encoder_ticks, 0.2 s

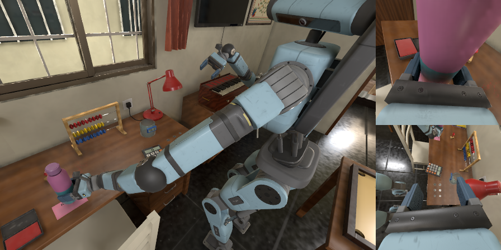R joints 45 23 -44 122 -111 73 -33, 479 7 511, 13 81 -57, 93 10 36, 74. L joints 33 50 -71 48 -28 -56 -44, 586 791 95, 52 84 -17, 85 -53 0, 65. Torso joints 479. Camera -44 781 813, 50 -63 -59, -73 -67 10
2565,2307,1547,3436,784,2879,1672,74,2422,2621,1239,2589,1728,1412,1545,65,479

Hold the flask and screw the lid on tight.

2592,2292,1501,3431,768,2906,1615,74,2428,2705,1227,2745,1762,1367,1497,52,480
